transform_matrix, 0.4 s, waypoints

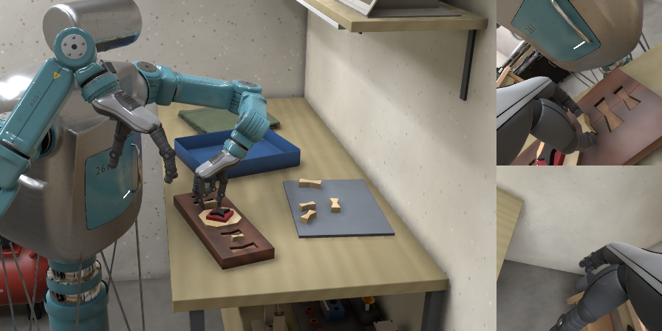R 462 -329 1154, 0 0 -100, 100 0 0, 96, tips 15 -12 123, 21 106 124, 4 106 125. L 349 134 867, -2 -2 -100, 67 74 -3, 16, tips 15 -25 125, 15 -69 125, 7 -44 63. Base. Camera 1051 -1198 1588, -38 84 -38, 91 41 1
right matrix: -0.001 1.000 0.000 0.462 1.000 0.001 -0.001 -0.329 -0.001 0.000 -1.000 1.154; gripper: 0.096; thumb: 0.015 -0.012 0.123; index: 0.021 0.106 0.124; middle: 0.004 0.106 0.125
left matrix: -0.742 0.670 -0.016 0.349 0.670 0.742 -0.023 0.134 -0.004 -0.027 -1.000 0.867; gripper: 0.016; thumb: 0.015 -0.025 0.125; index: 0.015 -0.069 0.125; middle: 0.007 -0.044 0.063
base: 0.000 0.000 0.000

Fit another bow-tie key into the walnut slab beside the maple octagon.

left matrix: -0.742 0.670 -0.016 0.349 0.670 0.742 -0.022 0.134 -0.003 -0.027 -1.000 0.868; gripper: 0.018; thumb: 0.015 -0.024 0.125; index: 0.015 -0.070 0.125
